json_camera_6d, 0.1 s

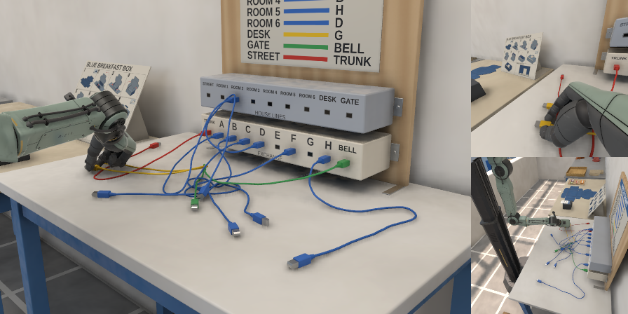R -349 17 1239, -56 66 50, 48 -24 84, 3, tips 21 40 149, 22 70 151, 8 53 90, -14 48 79. Base. Camera 366, -2 -96 -27
{"arm": {"position": [-0.349, 0.017, 1.239], "rotation": [-0.678, -0.711, 0.188, 0.481, -0.235, 0.845], "gripper": 0.003, "thumb": [0.021, 0.040, 0.149], "index": [0.022, 0.070, 0.151], "middle": [0.008, 0.053, 0.090], "ring": [-0.014, 0.048, 0.079]}, "base": [0.000, 0.000, 0.000]}

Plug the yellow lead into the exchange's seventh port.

{"arm": {"position": [-0.350, 0.021, 1.239], "rotation": [-0.679, -0.709, 0.192, 0.479, -0.229, 0.847], "gripper": 0.000, "thumb": [0.021, 0.057, 0.144], "index": [0.024, 0.053, 0.145], "middle": [0.008, 0.052, 0.086], "ring": [-0.014, 0.048, 0.075]}, "base": [0.000, 0.000, 0.000]}
